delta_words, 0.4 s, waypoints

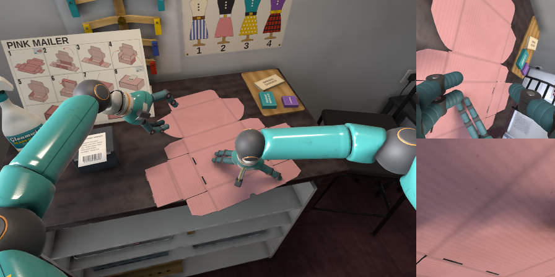R 129 661 457, 11 92 37, -93 -3 36, 126, tips 0 -102 125, 12 102 129, -12 100 130. L -108 504 533, 55 67 49, 49 -74 45, 50, tips 0 35 145, 12 -33 147, -12 -33 147. Base. Camera 662, 1 75 66, 100 -1 0

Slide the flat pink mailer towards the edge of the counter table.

R left 11 down 9 near 64 tipnear 1 cw 10 tipright 1t500503502i500500500m500501499 L left 7 down 13 near 1 tipaway 0 close 1t500500500i500500500m500500500 B500500500
